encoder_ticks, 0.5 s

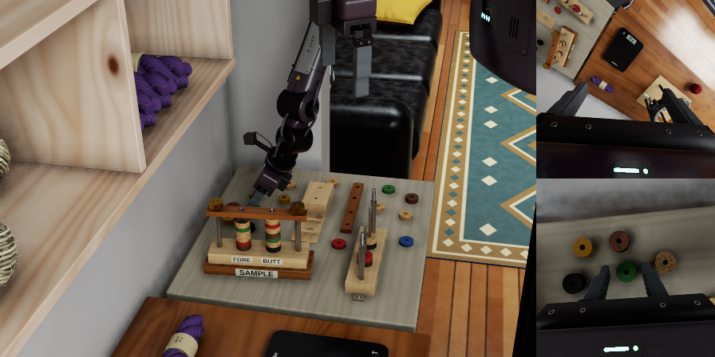R joints 61 50 -123 75 -16 -31 -35, 488 -410 25, 42 -27 -87, -53 -84 0, 46. L joints 148 22 -133 89 -78 52 142, 504 174 586, 0 0 -100, 0 100 0, 110. Torso joints 930. Base. Camera 902 1121 1014, -25 -83 -50, -95 31 -4
2745,2613,647,2896,1870,1696,1650,46,3729,2293,530,3061,1162,2639,3664,110,930,0,0,2048

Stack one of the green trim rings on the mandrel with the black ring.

2731,2598,648,2875,1879,1701,1652,46,3729,2293,530,3061,1162,2639,3664,110,930,0,0,2048
